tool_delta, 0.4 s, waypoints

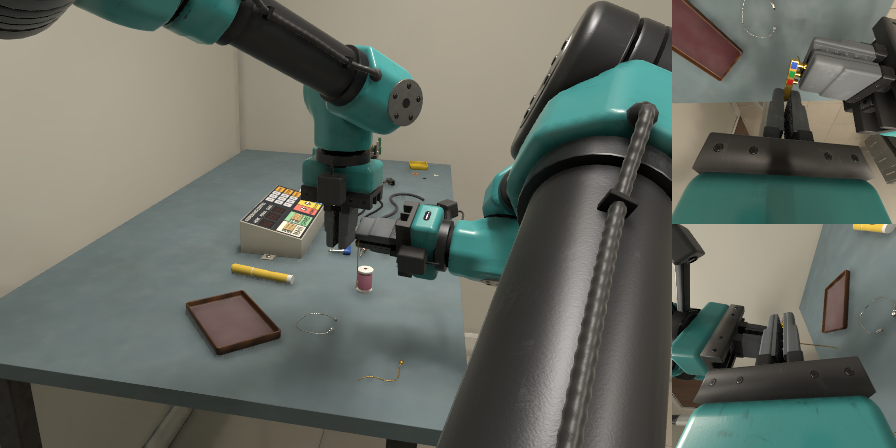R 54 271 708, -93 1 37, 15 93 35, 4. L 16 262 673, 1 100 0, 93 -1 -37, 6. Camera 437, 1 34 94, 100 -4 0

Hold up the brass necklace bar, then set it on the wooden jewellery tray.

R500500499501500578502 L500500500500500500495
